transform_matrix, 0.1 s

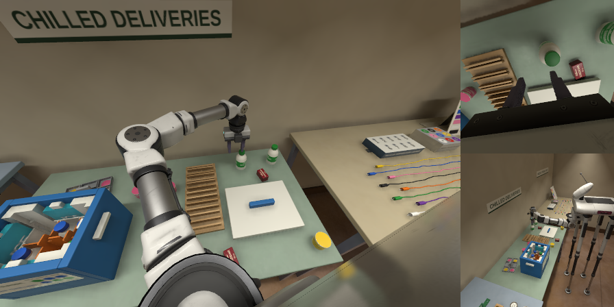R 737 -268 159, -1 2 -100, -22 -97 -1, 51. Base. Camera 246 -32 659, 66 -28 -70, -39 -92 0
matrix: 0.975 -0.223 -0.009 0.737 -0.223 -0.975 0.017 -0.268 -0.013 -0.015 -1.000 0.159; gripper: 0.051
base: 0.000 0.000 0.000

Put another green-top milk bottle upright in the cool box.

matrix: 0.975 -0.224 -0.004 0.744 -0.224 -0.975 0.013 -0.301 -0.007 -0.012 -1.000 0.147
